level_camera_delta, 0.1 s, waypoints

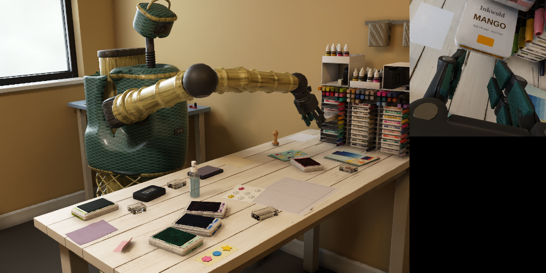R 464 415 1906, 45 77 46, 71 1 -71, 46. Base. Camera 542, -1 24 97, 100 3 0

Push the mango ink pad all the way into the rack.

R513499513499500501500 B500500500
